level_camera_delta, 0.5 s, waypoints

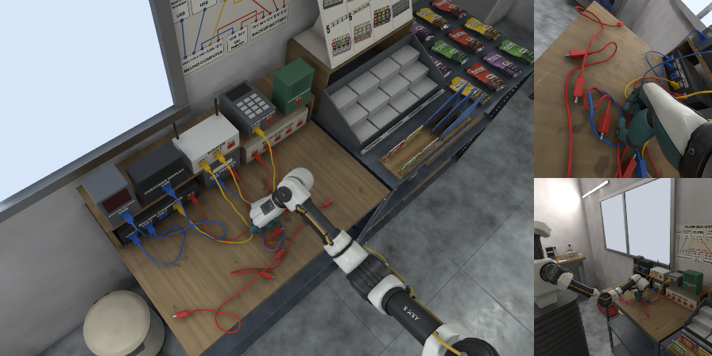R 42 1137 483, 0 100 1, -90 0 -44, 6, tips 17 32 107, 18 62 108, 7 44 74, -10 41 65, -22 39 59. Base. Camera 1967, 4 86 51, 100 -5 0

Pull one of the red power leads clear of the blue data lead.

R509502502500500500498t501500500i500498499m500500499r500500500l501500501 B500500500
